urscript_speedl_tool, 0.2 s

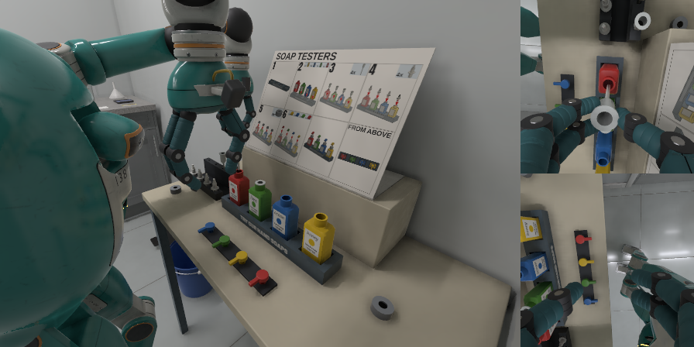R -72 152 319, -1 100 0, -76 -1 -65, 49, tips 0 -33 145, 12 32 147, -12 32 146. L -59 177 616, -3 100 -3, 75 4 66, 10, tips 0 14 146, 12 -15 147, -12 -12 147. Base. Camera 427, 0 44 90, 100 0 0

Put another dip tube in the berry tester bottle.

speedl(in_tool([0.000, 0.000, 0.000, 0.00, 0.00, 0.00]), a=5) # right
rq_move(156) # right
set_thumb([0.000, 0.000, 0.000]) # right
set_index([0.000, 0.000, 0.000]) # right
set_middle([0.000, 0.000, 0.000]) # right
speedl(in_tool([-0.002, 0.004, 0.062, 0.00, 0.00, 0.00]), a=5) # left
rq_move(255) # left
set_thumb([0.000, 0.000, 0.000]) # left
set_index([0.000, 0.000, 0.000]) # left
set_middle([0.000, 0.000, 0.000]) # left
set_base([0.000, 0.000, 0.00])
